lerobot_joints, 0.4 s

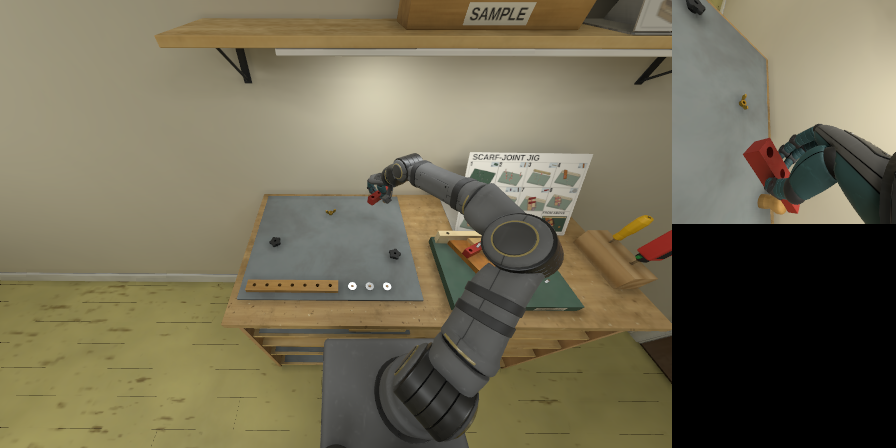R joints 47 48 66 86 -47 35 -24, 620 11 1021, 20 -22 -95, 73 68 0, 19, tips 13 23 104, 20 55 105, 5 55 105. Torso joints 574. Base. Head 0 49. Camera 18 158 1544, 66 0 -75, 0 -100 0
{"j1.pos": 47.4, "j2.pos": 48.3, "j3.pos": 66.3, "j4.pos": 86.0, "j5.pos": -47.4, "j6.pos": 34.9, "j7.pos": -23.7, "grip.pos": 24, "thumb_x.pos": 13.0, "thumb_y.pos": 22.8, "thumb_z.pos": 104.2, "index_x.pos": 19.7, "index_y.pos": 54.8, "index_z.pos": 105.3, "middle_x.pos": 4.7, "middle_y.pos": 54.8, "middle_z.pos": 105.1, "t1.pos": 574.2, "forward.pos": 0.0, "left.pos": 0.0, "turn_left.pos": 0.0, "pan.pos": 0.0, "tilt.pos": 48.6}

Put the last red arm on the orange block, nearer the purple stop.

{"j1.pos": 54.3, "j2.pos": 26.0, "j3.pos": 60.4, "j4.pos": 107.3, "j5.pos": -46.4, "j6.pos": 23.5, "j7.pos": 1.4, "grip.pos": 6, "thumb_x.pos": 13.9, "thumb_y.pos": 34.7, "thumb_z.pos": 100.4, "index_x.pos": 18.9, "index_y.pos": 48.2, "index_z.pos": 104.0, "middle_x.pos": 5.4, "middle_y.pos": 49.3, "middle_z.pos": 103.1, "t1.pos": 574.2, "forward.pos": 0.0, "left.pos": -0.1, "turn_left.pos": 0.0, "pan.pos": 0.0, "tilt.pos": 48.6}
